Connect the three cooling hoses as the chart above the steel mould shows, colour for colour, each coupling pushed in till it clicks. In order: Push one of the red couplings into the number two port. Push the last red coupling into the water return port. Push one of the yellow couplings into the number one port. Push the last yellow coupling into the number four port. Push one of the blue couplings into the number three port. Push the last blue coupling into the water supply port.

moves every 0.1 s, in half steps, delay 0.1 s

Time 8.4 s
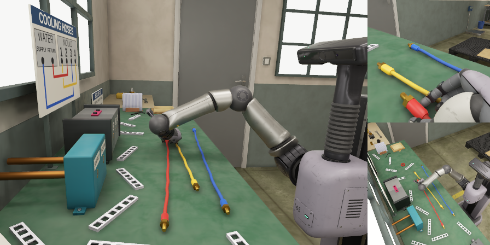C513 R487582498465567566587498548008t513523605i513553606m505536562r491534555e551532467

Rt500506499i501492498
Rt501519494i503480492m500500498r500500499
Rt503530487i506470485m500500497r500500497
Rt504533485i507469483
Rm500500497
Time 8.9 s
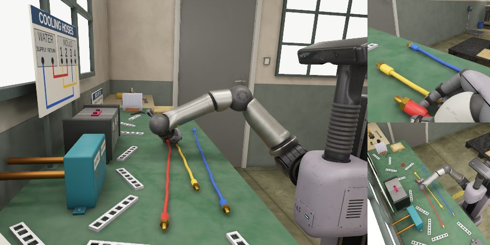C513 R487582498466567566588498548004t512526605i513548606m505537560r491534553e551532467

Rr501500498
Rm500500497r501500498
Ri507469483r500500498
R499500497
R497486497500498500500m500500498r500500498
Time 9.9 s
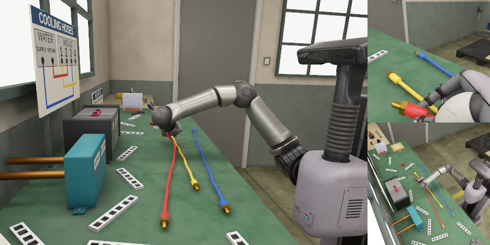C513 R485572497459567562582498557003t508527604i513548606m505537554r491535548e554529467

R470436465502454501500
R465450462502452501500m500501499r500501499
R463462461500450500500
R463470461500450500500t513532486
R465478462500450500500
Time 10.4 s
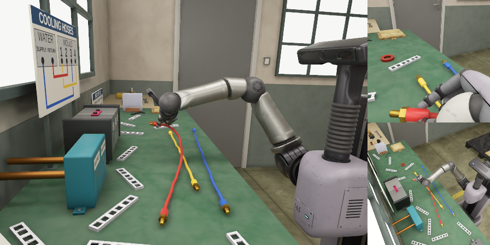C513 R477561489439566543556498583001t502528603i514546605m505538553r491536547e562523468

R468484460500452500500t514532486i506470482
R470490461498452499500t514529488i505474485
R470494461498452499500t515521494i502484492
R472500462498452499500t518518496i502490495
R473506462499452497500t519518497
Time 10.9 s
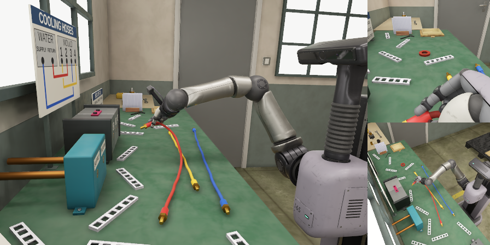C513 R470559480428567520525499597000t495530601i516537603m505538553r491536547e566523472

R475512463501452498500
R477516464501450498500
R475518465500450500500t519520495i502488494
R470520465498450499500
R463524467501454498500t519521494i503487493
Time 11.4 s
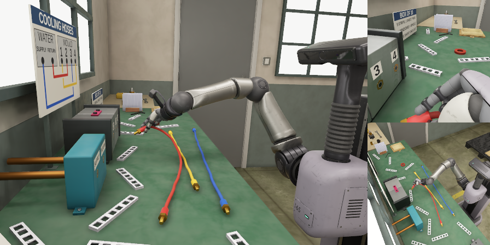C513 R464562472427568494490498600000t495529602i516537603m505538553r491536547e568525479

R457526471501458498500t518522495i502487493
R455524477500466500500t518522494i502486492
R459520483500474500500t519523494
R472514490500482500500t519524493i503484491
hold
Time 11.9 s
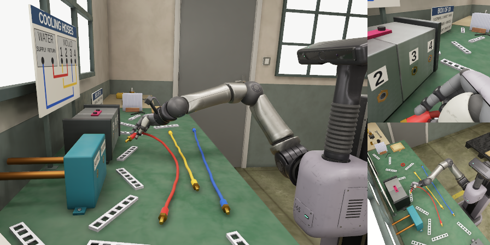C513 R456567467431569478468498595000t495530601i516537603m505538553r491536547e563529483

Rt519524493i503484491
hold
hold
Rt521522494i502489493
Rt512511497i500500501
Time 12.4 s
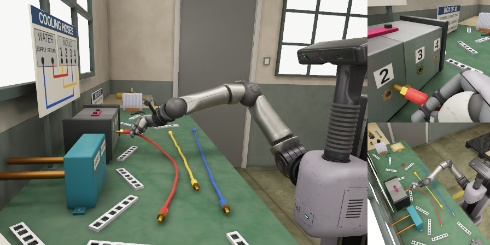C513 R455568467431569476466498594000t506546599i518523596m505538552r491536547e563529483

Rt507508498i500499500
Rt507510496i501494496
Rt506501500i500501500m500499500
Ri499502501m500498501r500500501
Rt506503499i500502501m500498502r500499502
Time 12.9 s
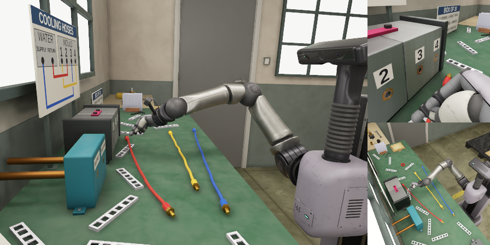C513 R455568467431569476466498594000t508546599i517525597m505538553r491536547e563529483

Rt506501500i500504502m500499500r500500501
Rt505496502i500508505m500501498r500501498
Rt504492503i498513507r500501498
Rt504490503i498515507m500499501r500500501
Ri499512505m500498504r500498504
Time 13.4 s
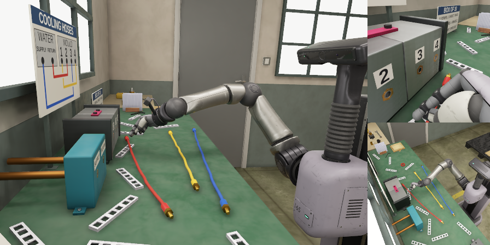C513 R455568467431569476466498594000t507543601i516532601m505539552r491536547e563529483

Rt504494502i500507503m500498505r500498504
Rt504496502
R499498502498504499500t504494502i501508503m500500502
R499496508494512500500t503485503i500517505m500500503r500500502
R498496516491524501500t503475503i499528505m500500505r500500504
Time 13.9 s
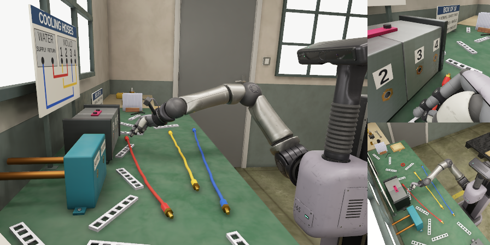C513 R455568468431569477467499594000t508540601i516535603m505537557r491534551e563529483

R498496523487534501500t503475502i499528503r500499504
R498498529484540503500i499522501
R496498535484544503500t501493500i498510498r500500501
R493500536483546505500i498503498
R493502536485548505500t501500501
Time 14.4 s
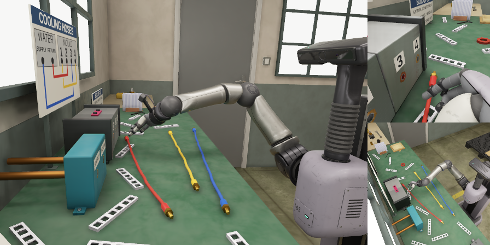C513 R454567474426566488491509599025t511513603i514566607m505537562r491534555e560529480

R491506535487550506500i499499499
R491506535488550508500
R491510535488550508500t501501501i499499500
R491512535490550509500t501501500
R489516534490550509500
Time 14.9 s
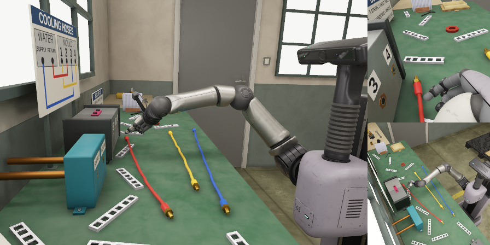C513 R452569483422562511529519594024t512514605i513564606m505537562r491534555e552533472

R487518534492550510500
R486520533495548509500
R486520533497548509500
R487520529497542508500
R489516524499536508500
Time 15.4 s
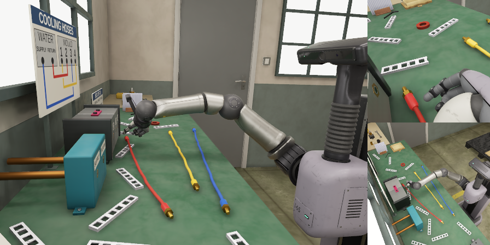C513 R449573490425558533555526580023t512515604i513564606m505537562r491534555e543539466

R493512514498524506500
R497506508
hold
R502498501502502501500
hold
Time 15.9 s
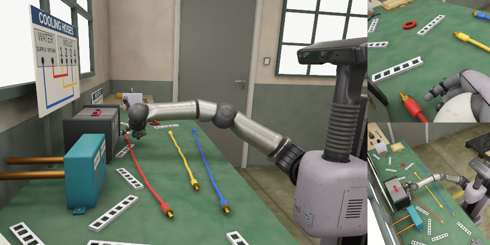C513 R448575494429556542564528571023t512515604i513564606m505537562r491534555e537547462

hold
R493508519501502496500t500504500i500495500
R485518535503504492500t500505500i500494500
R484532537503504491500i500494500
R489536524503502491500t500504500
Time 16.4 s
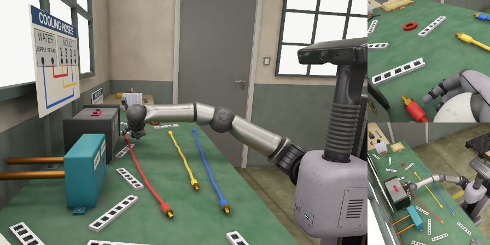C513 R446577497431558544566526570017t512518604i513560606m505537562r491534555e535550461

R498526510t500503500i500494499
R501514503t501511498i502487497m500500498r500500498
Rt500501500i500501500m500500501r501500500
Rm500500501r500500501
Ri499507501
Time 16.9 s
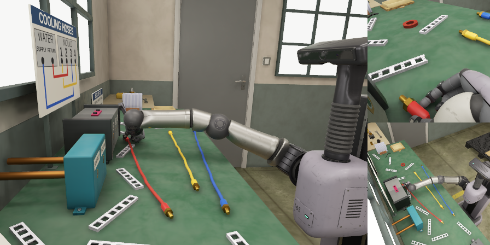C513 R445581499433559545567522570009t513524604i513553605m505537562r492534554e533556461

Ri500502500
hold
Ri499501500r500500501
Rt500505500i500496500
hold
Rt500505500i500496500
Rt500502500i500495500
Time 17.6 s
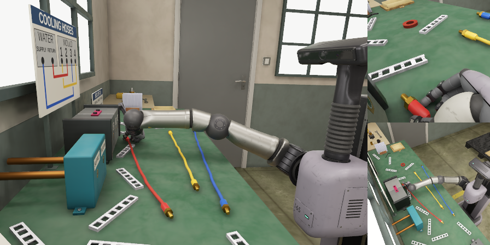C513 R445581499433559545567522570007t513525605i513554605m505537563r491533556e533556461

Rt501510497i501490497m500500499r500501499
Rt502521492i503480492m500500497r500500498
Rt503529486i505473486r500500497
Ri505475487m500500497
Rt503528487i506474486m500500497r500500498
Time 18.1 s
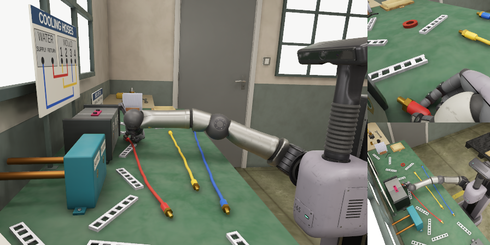C513 R445581499433559545567522570002t513529603i514550605m505537559r491533553e533556461

R501502498r500500498
R501504498m500500497r500500498
hold
Ri505474486m500500498r500501498
Rt502527487m500500498r500501498
hold
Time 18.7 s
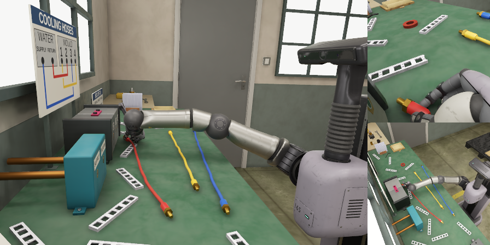C513 R445581499433559545567522570002t514529604i513550605m505537556r491534550e533556461

hold
Rm500501498r500501499
hold
hold
Rr500501499
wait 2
R504502500501500498500t501521491i503479490
R509502499503500497500t500517494i502483493
R516502497505500491500t500514495i502486495
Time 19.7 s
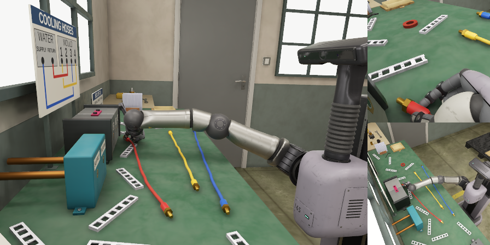C513 R445582499433559545567522570002t514529604i514550605m506538553r491536547e533556461

R525504496509500486500t500512496i502489496
R529504496511500481500t499510497i501490497
R530504494515500478500t498509497i500491497
R525504495512498479500t498508498i501492498
R519504494510500485500i501493498
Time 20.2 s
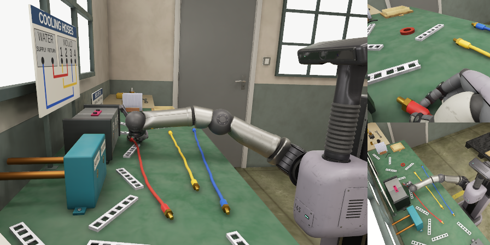C513 R450582499439562549569510572004t514528604i513551605m506538552r491536547e535551462

R511504498506500489500t497507498
hold
Ri501493498
R503504499t497507498m500500501
Ri501494498
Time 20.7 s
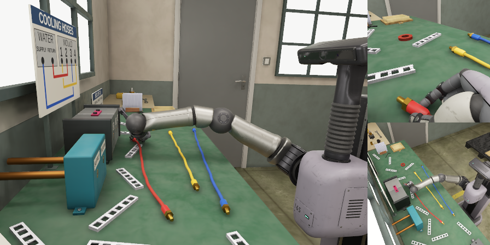C513 R452582499443564552569504572004t514527604i513551605m506538552r491536547e535551461

Rt497506498
Rt497513496i502488496m500500501r500499501
Rt499521492i504480491
Rt499524490i504477489
Rt499524490r500501500
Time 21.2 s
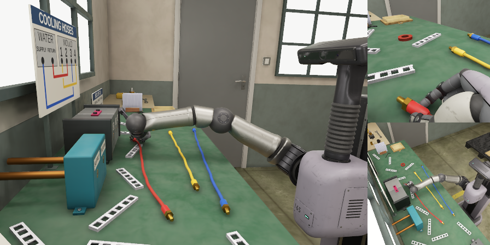C513 R452582499443564552569503572003t514528604i513550605m506538554r491535548e535551461

R501502498m500500499r500501499
Ri504477489
R507494498
R517480495500496500500
R533456493500492500500e539436515
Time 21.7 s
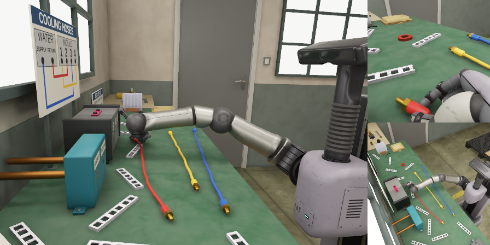C513 R453581499443564552569503572003t512529604i515550605m506538553r491536547e536549462

R549428488500486500500t503520492i502481491e562412523
R561404484500478500500t507518494i501484493e583400529
R566390478501468498500t509520492i502482492
R557394474501460498500t509523491i504480491
R540410472501454498500t508524490i504479490
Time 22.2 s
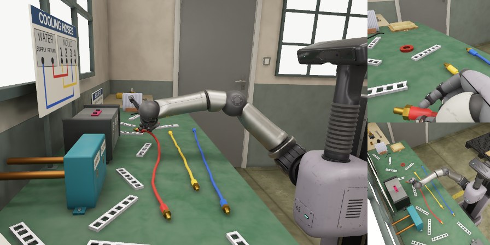C513 R462565496436564543558503581001t506529604i513548604m506538553r491536547e552530468

R520432469501452498500
R506452466501450496500t508521492i503482492
R498468461503450497500t508514496i502489496
R493482455503450497500t508511497i500492497
R491496450501448496500
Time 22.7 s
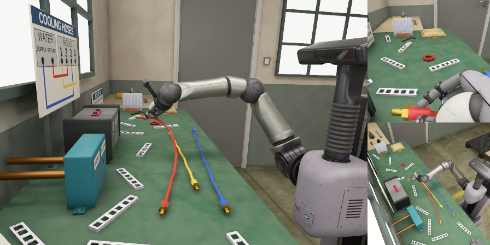C513 R465554488427565520527501596001t507529604i516548605m506538553r491536547e564524475

R487508442501448496500t504507498i500494498
R485520437501450496500t503508497i501493497
R482530434503452497500t501497502i498504502m500499510r500498509
R486524450503464497500t501499502i498502502
R493514472501480498500i499501502
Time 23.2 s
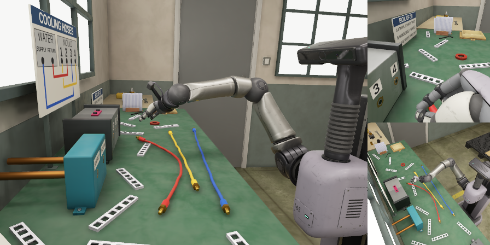C513 R462557476426567494492499600000t511534603i514545604m506536558r491534552e567525480

Rt501503501i500497501r500500502
R501500496t501505498i501494498
Rt502516494i503483493m500500498r500500498
R501498498t503521491i504480490m500500497
R504502500501502498500t502514495i502488495r500500497
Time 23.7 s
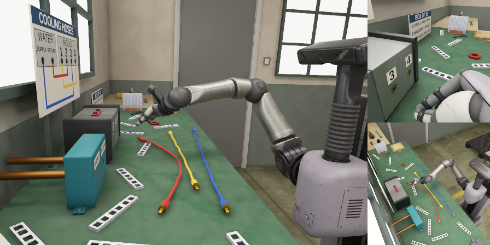C513 R461558473427568490486499599000t512535604i514542605m506537562r491534555e567526480

R516514502500506494500t502504499i501497499m500500497
R531530503500512487500i501498499m500500497r500500498
R547552507501520479500r500500498
R557572508501524475500t501504498m500500498
R557586508501524475500m500500499r500501499
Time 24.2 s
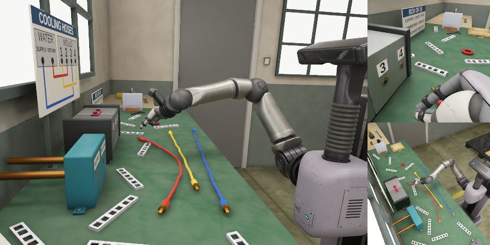C513 R465563474431572494492500600000t511535604i515544606m506537557r491534552e568525480

R548586507499520478500
R532576506499514485500
R515558501t501503499m500500501
R496534494500506496500i500497499
R479516488501504498500
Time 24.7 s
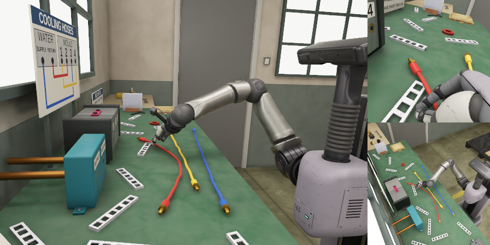C513 R474579476441581502504500600000t511535604i515544605m506537557r491535551e566526480

R468504484500506500500
R464500482
R462498482500506500500
R462498482
R462498482500504500500
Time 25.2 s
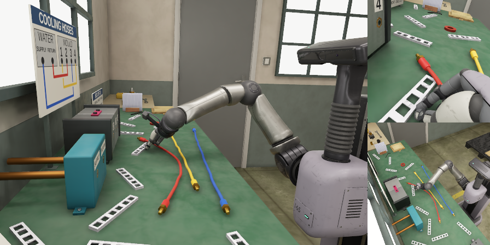C513 R468581474442581505508500600000t511535604i515544605m506537557r491535551e560528475

R462498482500504500500
R464498482500504500500
R470498484502504501500
R480500490
hold
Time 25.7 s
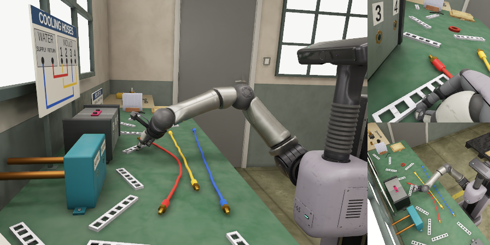C513 R460581470442581507512500599000t511535604i515544605m506537557r491535551e552531468

R497498497
hold
hold
R508480503500502506500i501497499
R513462511501506515500t501499499i501501500r500499501
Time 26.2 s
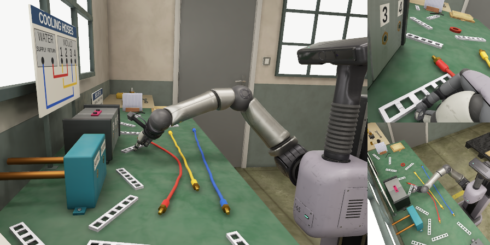C513 R459582470442581507512500599000t511535604i515544605m506537557r491535551e551532468

R520446537504510523500t500488501i499511502m500500503r500499503
R525446565507514528500t500479500i499520501m500500505r500499504
R525462593507518528500t500480501i498519500r500500504
R522482606507520526500r500500502
R518506594506518519500t501495500
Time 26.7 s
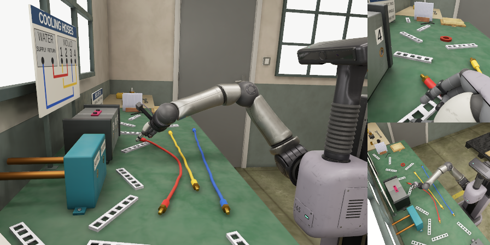C513 R462573479431571514519499598018t512518604i514561607m506537562r491534555e558528472

R511518573506514513500i499501499
R508518541504508508500
Rt500501500
hold
Ri500499500
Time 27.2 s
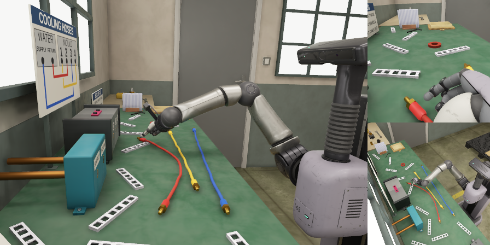C513 R464575494426564522528499596025t512513604i513565605m506537562r491534555e560529478

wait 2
R496514516500506496500t500505500i500495500
R491528529498510493500
R489540530498510493500i500495500
R490542520t500504500i500495500
R497530508t500504500i500495500
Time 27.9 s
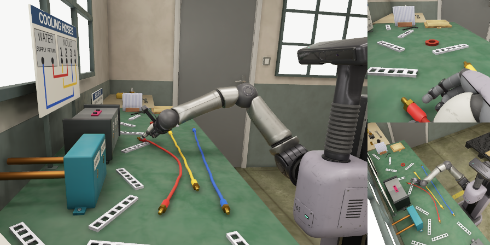C513 R463579498429566525532498595017t513518604i513560605m506537562r491534555e557531478

Rt500504500i500495500
Rt500504500i500495500
Rt499504500i500495500
Rt498505500i500494500
Rt498505500i500494500
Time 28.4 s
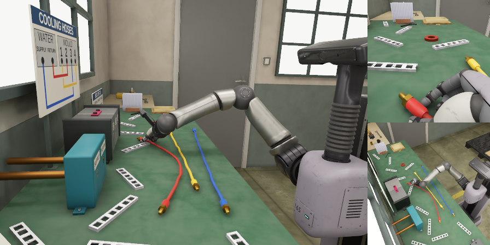C513 R463582499430566525532498595009t514523605i513552606m506537562r491534555e556532478

Rt499506498i501493498
Rt500517494i503483493m500500498r500500498
Rt502527488i505474486m500500497
Rt502528487i505474485r500500498
Rt502529487i505473485m500500497r500500498
